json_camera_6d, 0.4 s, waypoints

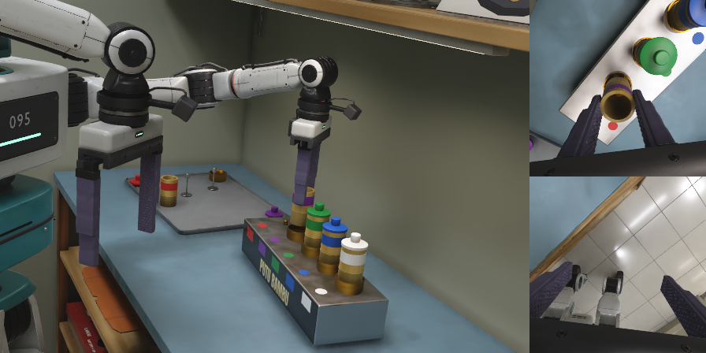R -199 85 945, -9 95 29, -38 24 -89, 128. L 82 39 1447, -10 95 30, -36 24 -90, 43. Base. Camera 637, 9 -95 -29
{"right": {"position": [-0.199, 0.085, 0.945], "rotation": [0.920, 0.195, -0.339, -0.379, 0.238, -0.894], "gripper": 0.128}, "left": {"position": [0.082, 0.039, 1.447], "rotation": [0.928, 0.194, -0.318, -0.359, 0.244, -0.901], "gripper": 0.043}, "base": [0.000, 0.000, 0.000]}

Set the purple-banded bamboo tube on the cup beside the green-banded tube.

{"right": {"position": [-0.199, 0.085, 0.945], "rotation": [0.921, 0.195, -0.339, -0.379, 0.238, -0.894], "gripper": 0.128}, "left": {"position": [0.081, 0.050, 1.451], "rotation": [0.929, 0.188, -0.319, -0.359, 0.244, -0.901], "gripper": 0.034}, "base": [0.000, 0.000, -0.001]}
